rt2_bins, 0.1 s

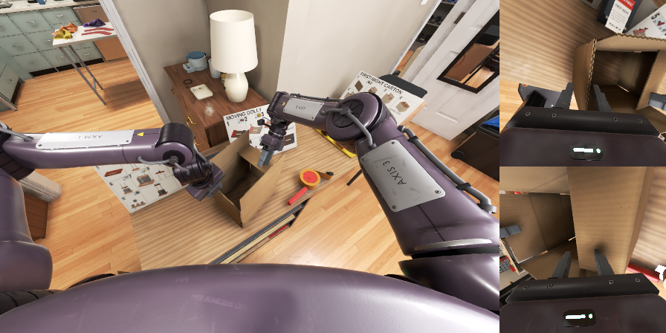R 547 -56 255, -48 35 -80, 59 -54 -59, 44. L 410 127 277, 22 -9 -97, 72 -66 22, 37. Base. Head 0 54. Camera 129 2 811, 58 0 -81, 0 -100 0

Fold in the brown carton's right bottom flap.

0 128 128 128 128 128 128 151 128 128 128 128 128 127 77 128 128 128 128 128
